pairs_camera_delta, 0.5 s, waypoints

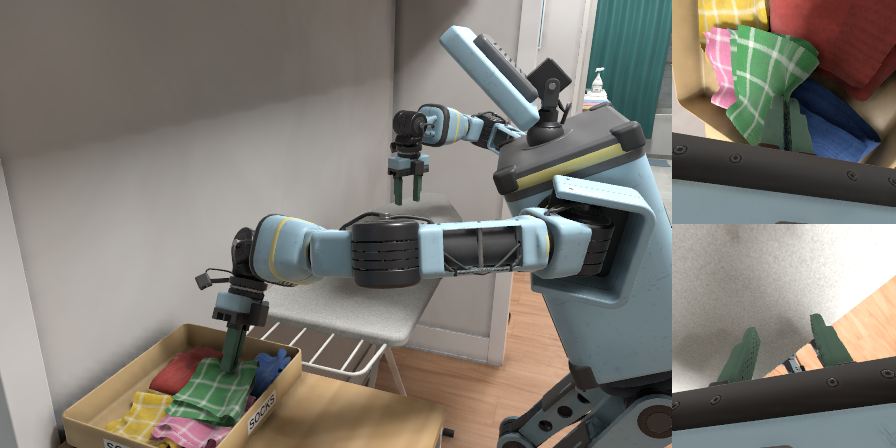R 200 -71 1522, 1 95 32, 83 -19 53, 56. L -188 247 959, -21 97 -16, 33 22 92, 4. Base. Camera 1466, -1 -95 -33

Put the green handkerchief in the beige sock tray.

R: position x=+0 y=+0 z=+0 | L: position x=+0 y=+1 z=+2 rotation rx=-0.5 ry=-0.1 rz=+0.1 grip=+10 | base forward=+0 left=+0 turn_left=+0.0
